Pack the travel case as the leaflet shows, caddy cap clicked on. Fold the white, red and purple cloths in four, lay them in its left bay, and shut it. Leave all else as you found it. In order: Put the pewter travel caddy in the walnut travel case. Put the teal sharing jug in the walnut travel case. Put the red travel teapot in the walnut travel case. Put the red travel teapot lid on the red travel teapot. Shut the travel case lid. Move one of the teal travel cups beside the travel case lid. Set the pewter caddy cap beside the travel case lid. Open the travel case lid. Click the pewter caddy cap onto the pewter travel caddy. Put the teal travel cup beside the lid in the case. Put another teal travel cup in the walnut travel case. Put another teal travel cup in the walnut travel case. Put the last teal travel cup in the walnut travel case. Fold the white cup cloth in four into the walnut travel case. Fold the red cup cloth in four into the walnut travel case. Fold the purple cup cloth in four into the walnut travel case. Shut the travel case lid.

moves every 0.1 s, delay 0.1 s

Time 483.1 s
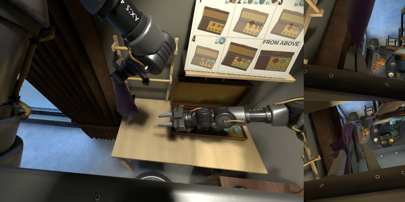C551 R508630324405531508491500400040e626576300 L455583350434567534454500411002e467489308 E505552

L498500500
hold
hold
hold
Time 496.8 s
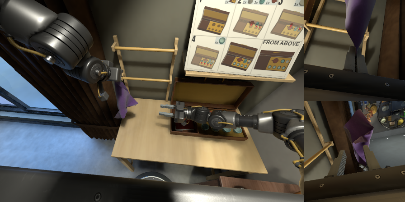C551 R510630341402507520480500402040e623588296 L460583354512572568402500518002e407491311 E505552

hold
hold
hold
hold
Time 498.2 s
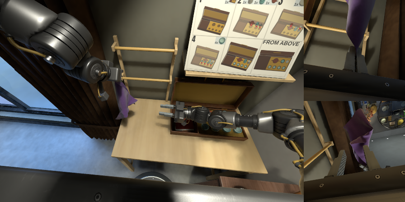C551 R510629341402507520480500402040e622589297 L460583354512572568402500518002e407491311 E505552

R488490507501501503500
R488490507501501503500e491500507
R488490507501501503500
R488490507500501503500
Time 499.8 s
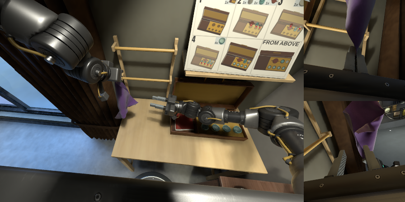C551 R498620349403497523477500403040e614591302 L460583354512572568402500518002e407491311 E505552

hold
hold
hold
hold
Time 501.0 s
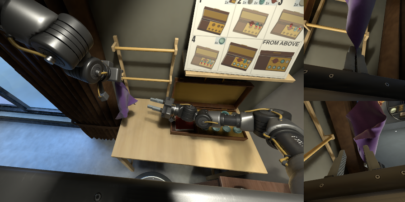C551 R494624348405498531469501405040e611595301 L460583354512572568402500518002e407491311 E505552

R487514499499508499500
R487513499500508499500 L500500500
R487514499500508499500
R487513500500508499500
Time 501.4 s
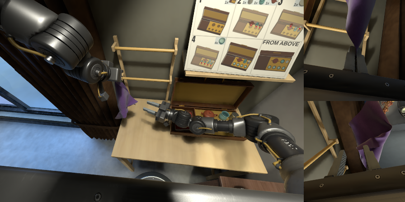C551 R489630348409500541459501409040e606602300 L460583354512572568402500518002e407491312 E505552

R487513500499508499500
R488508502
R489503504500503500500
R489501506
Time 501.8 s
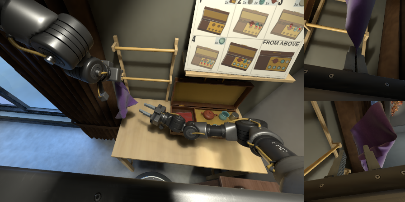C551 R484634349413501549451500413040e600608298 L460583354512572568402500518002e407491312 E505552

R490502506
R490500507
R490500507500501500500
R489500506
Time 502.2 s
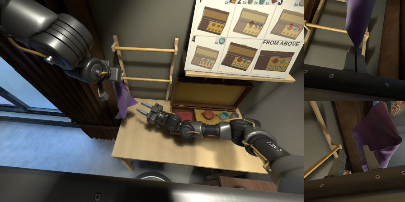C551 R480635351413501550450500413040e595609299 L460583354512572568402500518002e407491312 E505552

R489501506500501500500
R490501507
R490501507500501500500e488499506
R489501506
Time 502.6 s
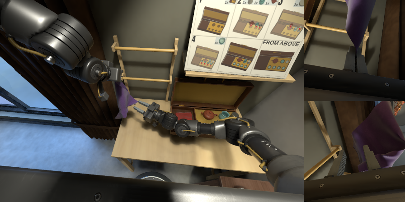C551 R475635354414500551449500414040e590610300 L460583354512572568402500518002e407491312 E505552

R489500506
R489501506500501500500
R491501506
R494500503
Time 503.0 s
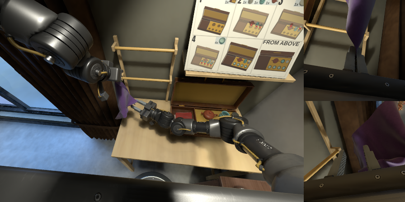C551 R471635356414500552448500414040e585610302 L460583354512572568402500518002e407491311 E505552

R498500502
hold
hold
hold
R500500499500500500496
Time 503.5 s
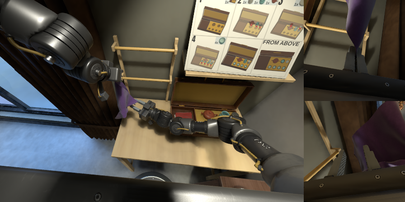C551 R470635357415500552448500415040e583610303 L460583354512572568402500518002e407491311 E505552

hold
hold
R500499500500500500496
hold
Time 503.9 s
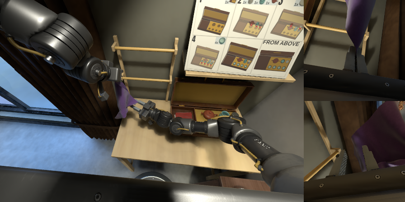C551 R470635357415500552448500415032e584610302 L460583354512572568402500518002e407491311 E505552

R500500500500500500496
hold
R500500500500500500496
hold
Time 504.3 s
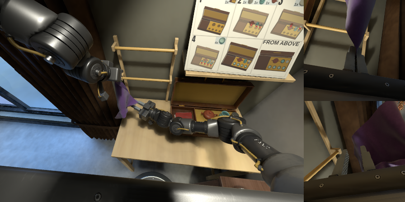C551 R470635357415500552448500415024e583610302 L460583354512572568402500518002e407491311 E505552

R500499500500500500496
hold
R501500500500500500496
hold
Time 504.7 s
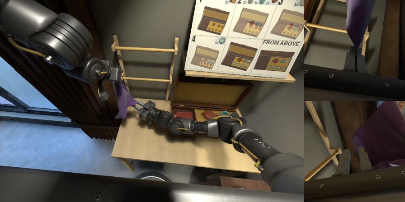C551 R470635357415500552448500415016e583610303 L460583354512572568402500518002e407491311 E505552

R500500500500500500496
hold
R500500500500500500497
hold
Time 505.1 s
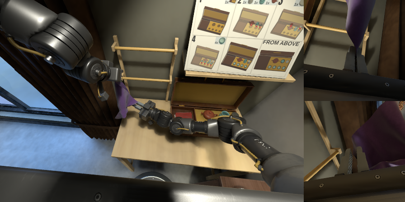C551 R470635357415500552448500415009e584610303 L460583354512572568402500518002e407491311 E505552

R500500499500500500497
hold
R500500500500500500497
hold
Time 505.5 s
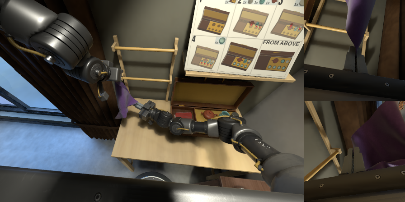C551 R470635357415500552448500415002e584610302 L460583354512572568402500518002e407491311 E505552

hold
R500499500500500500506
hold
R500500499
hold
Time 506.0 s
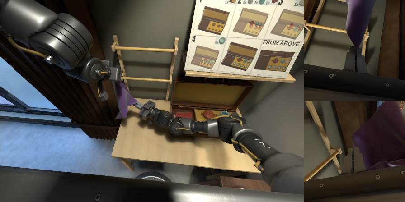C551 R470635357415500552448500415002e584610303 L460583354512572568402500518002e407491311 E505552

hold
hold
hold
hold
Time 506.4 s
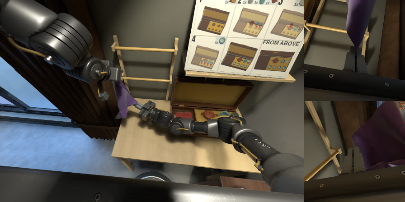C551 R470635357415500552448500415002e584610302 L460583354512572568402500518002e407491311 E505552

hold
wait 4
R509500495498500495500 L500502499497495500500
R517500489495500490500 L500505499494491500500
R523499486494500487500 L502506499493488500500
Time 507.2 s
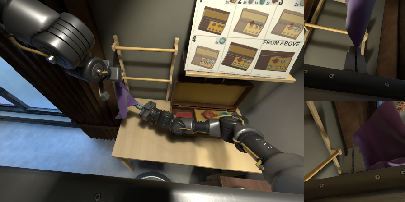C551 R472635356415505552448501415002e586609303 L461584354510574567401501513002e409490311 E505552

R523498485494500487500 L503507500492488499500e516500505
R522497485495500487500 L502507499492488499500e511506508
R519497485494500486500 L500508499492488499500
R518497486494500486500 L499509500493488498500
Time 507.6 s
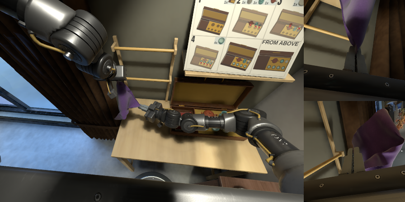C551 R481635350418525551448504415002e596600305 L461587353500581559400502496002e414490314 E505552

R519496487494500487500 L501510500493488498500
R519496487494500487500 L503510499492488498500
R519495487494500487500 L504509499492488498500
R519494487494501487500 L503510500493488497500
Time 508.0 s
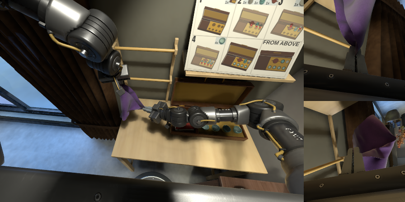C551 R489633344425544549448507415002e604590309 L461591353493587549402504479002e419492316 E505552

R518495488494501486500 L503511500493488496500
R517494489494501486500e497458517 L503512500493488496500
R516494489494501487500e492455518 L504512500494488496500
R516494489494501487500e487456517 L504512500494488496500
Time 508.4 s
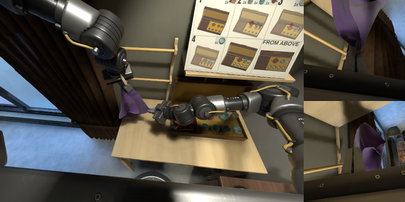C551 R497631339435560546449510415002e606575314 L463595353490592539408506462002e421495319 E505552

R517493489494501486500e483455517 L505511500494489495500
R516492490494501486500e478453516 L505512500494489495500
R515493491494501486500e475453514 L505513500494488495500
R515492492494502486500e472452512 L506514501494488495500
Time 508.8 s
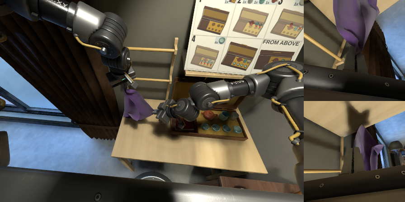C551 R503627335448574542449512415002e600558320 L465600353490595529416508447002e422500322 E505552

R515492492494502486500 L507514501495489494500
R515492492494502486500 L508514501495489494500
R514492492494502486500 L508513500495488494500
R514491493494502486500 L508514500495488494500
